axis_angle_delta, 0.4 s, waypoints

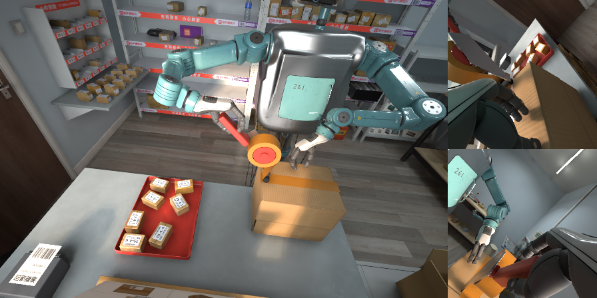R 410 -311 428, 6 53 -85, 7 84 53, 17, tips 16 32 124, 22 63 125, 5 64 125. L 355 -29 240, 27 3 -96, -27 96 -4, 40, tips 14 -19 125, 21 -75 126, 4 -75 126. Base. Camera 935 -344 797, -75 1 -66, -4 100 6

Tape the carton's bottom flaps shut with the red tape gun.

right position: -0.2 -4.1 -0.4; rotation: 1.00 -0.09 0.00 13.1; gripper: 0.2; thumb: 0.3 2.6 -1.0; index: -0.2 -1.9 -0.7; middle: 0.0 -1.1 -0.5
left position: 0.0 0.1 -1.0; rotation: -0.29 0.40 0.87 0.8; gripper: 4.2; thumb: 1.0 0.2 0.0; index: -0.1 0.0 0.0; middle: 0.0 -0.1 0.0
base: 0.0 0.0 0.0
